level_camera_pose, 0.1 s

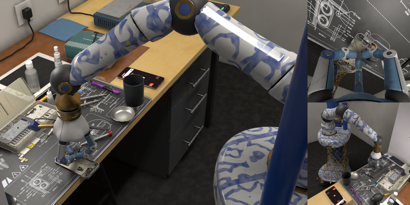R -213 806 777, -4 100 -5, 42 6 91, 11, tips 0 -14 132, 13 8 132, -10 6 131. Camera 822, 0 62 79, 100 0 0
R447702444496600495542506591011t500500500i500500500m500500500

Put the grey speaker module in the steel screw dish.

R447699444497600495542506591000t500502499i496497498m503498498
